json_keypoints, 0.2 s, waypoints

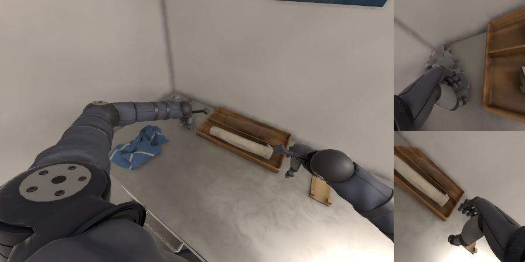R 551 -62 1003, 9 2 -100, 98 15 9, 68, tips 16 5 124, 21 89 125, 4 89 125, -13 89 121, -27 88 110. L 614 442 879, 0 0 -100, -80 -60 0, 27, tips 15 -26 125, 21 -68 125, 3 -68 125, -13 -69 122, -28 -71 109. Base. Head 34 46. Camera 117 46 1482, 58 39 -72, 57 -83 0
{"right": {"points": [540.1, -64.3, 1122.5, 507.3, -69.1, 999.0, 594.3, -55.4, 1007.0], "thumb": [15.6, 5.2, 124.4], "index": [21.3, 88.6, 125.3], "middle": [3.9, 88.8, 125.2], "ring": [-12.6, 88.5, 121.5], "little": [-26.9, 87.7, 109.6]}, "left": {"points": [614.1, 442.0, 998.7, 595.3, 427.8, 878.7, 633.2, 456.4, 878.8], "thumb": [15.3, -25.7, 124.5], "index": [21.0, -68.2, 125.3], "middle": [3.4, -68.1, 125.0], "ring": [-12.6, -68.6, 121.8], "little": [-27.6, -70.6, 109.0]}, "base": [0.0, 0.0, 0.000], "head": [0.601, 0.798]}

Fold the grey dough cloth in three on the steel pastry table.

{"right": {"points": [540.1, -64.2, 1122.5, 507.3, -69.0, 999.0, 594.5, -55.4, 1007.0], "thumb": [15.5, 5.5, 124.4], "index": [21.4, 89.0, 125.0], "middle": [3.8, 89.1, 125.6], "ring": [-13.0, 89.0, 121.7], "little": [-28.1, 90.8, 108.8]}, "left": {"points": [614.3, 442.1, 996.3, 595.6, 428.0, 876.3, 633.2, 456.4, 876.4], "thumb": [15.5, -25.5, 124.5], "index": [21.0, -68.4, 125.2], "middle": [3.3, -68.1, 125.1], "ring": [-12.6, -68.7, 121.7], "little": [-27.5, -70.8, 109.5]}, "base": [0.1, 0.0, 0.000], "head": [0.599, 0.798]}
